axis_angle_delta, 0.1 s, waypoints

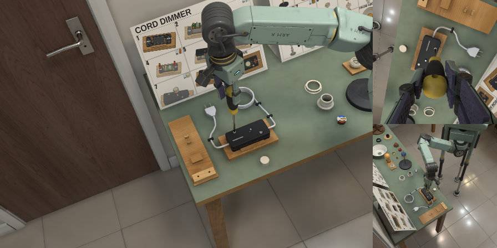R 675 -201 237, -4 -6 -100, 89 -46 -1, 31. Base. Camera 437 365 966, 35 -48 -80, -91 -40 -15

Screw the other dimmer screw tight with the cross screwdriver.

position: 0.1 0.0 -0.4; rotation: 0.00 0.00 -1.00 29.5; gripper: 0.0
base: 0.0 0.0 0.0
